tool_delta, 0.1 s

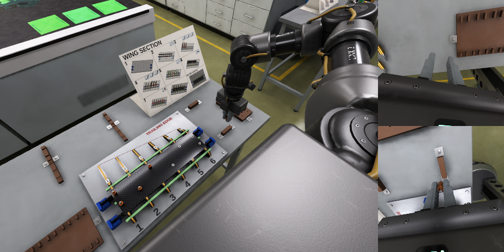R 159 574 490, 1 100 1, 68 0 -73, 11. L -550 545 -108, 0 100 0, 93 0 38, 26. Base. Camera 1518, 0 79 61, 100 0 0

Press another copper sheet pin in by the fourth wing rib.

R444499500500499500489 L500500500
